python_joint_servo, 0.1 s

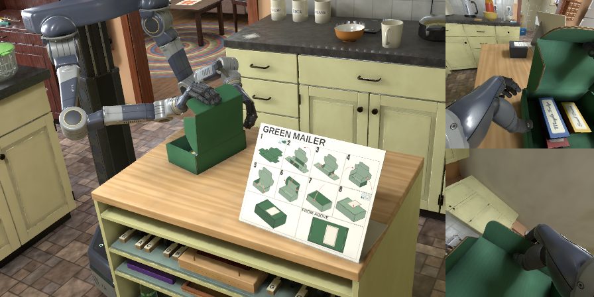R joints 25 51 -90 82 -76 -53 117, 639 7 223, 95 23 -21, 20 7 98, 0, tips 16 39 124, 20 53 125, 5 51 124, -13 50 122, -28 52 110. L joints 27 25 -28 94 31 -67 35, 582 131 84, 16 -64 -75, -96 -26 2, 69, tips 16 -5 124, 21 -89 125, 4 -89 125, -13 -89 122, -28 -90 109. Torso joints 601. Base. Camera 1872 -1029 885, -68 57 -46, 68 73 -9
right.servo_j([0.435, 0.884, -1.578, 1.429, -1.326, -0.930, 2.049])
right.gripper.move(0.000)
right.move_thumb(0.016, 0.039, 0.124)
right.move_index(0.020, 0.053, 0.125)
right.move_middle(0.005, 0.051, 0.124)
right.move_ring(-0.013, 0.050, 0.122)
right.move_little(-0.028, 0.052, 0.110)
left.servo_j([0.473, 0.443, -0.496, 1.641, 0.549, -1.166, 0.613])
left.gripper.move(0.069)
left.move_thumb(0.016, -0.005, 0.124)
left.move_index(0.021, -0.089, 0.125)
left.move_middle(0.004, -0.089, 0.125)
left.move_ring(-0.013, -0.089, 0.122)
left.move_little(-0.028, -0.090, 0.109)
torso.move(0.601)
base.move(0.000, 0.000, 0.000)

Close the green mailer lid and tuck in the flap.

right.servo_j([0.453, 0.900, -1.497, 1.581, -0.946, -0.870, 1.735])
right.gripper.move(0.002)
right.move_thumb(0.016, 0.037, 0.124)
right.move_index(0.021, 0.056, 0.125)
right.move_middle(0.005, 0.054, 0.124)
right.move_ring(-0.013, 0.053, 0.122)
right.move_little(-0.028, 0.055, 0.110)
left.servo_j([0.474, 0.421, -0.502, 1.633, 0.535, -1.137, 0.588])
left.gripper.move(0.066)
left.move_thumb(-0.003, -0.007, 0.122)
left.move_little(-0.028, -0.091, 0.109)
